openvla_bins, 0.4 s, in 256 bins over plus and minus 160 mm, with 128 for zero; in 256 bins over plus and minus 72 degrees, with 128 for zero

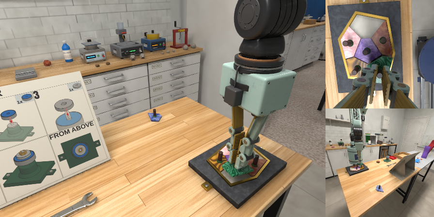R 198 127 504, 4 88 48, 39 43 -82, 11. Camera 446, -3 -88 -48

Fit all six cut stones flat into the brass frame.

128 133 131 128 128 128 0
